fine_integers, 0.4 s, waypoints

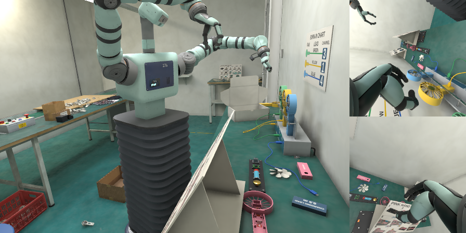R 433 -52 513, -1 -1 -100, 99 -15 0, 35, tips 12 15 104, 18 63 106, 4 63 105. L 430 508 367, 47 14 -87, -29 96 0, 13, tips 14 -21 91, 14 -57 92, 5 -37 62. Base. Camera 886 -713 485, -68 68 -27, 72 69 -7
43252,-5222,51266,23772,20533,-118,3531,1229,1500,10427,1798,6277,10556,374,6305,10518,43005,50837,36727,-3850,25994,998,1326,1438,-2114,9074,1416,-5732,9167,550,-3668,6207,0,0,0

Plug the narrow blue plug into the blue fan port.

43149,-5265,51307,23772,20539,-105,3525,1248,1476,10390,1795,6236,10558,377,6308,10514,42898,50807,36782,-3855,25983,1019,1334,1477,-2034,9075,1413,-5771,9159,550,-3671,6219,2249,-6884,-2275
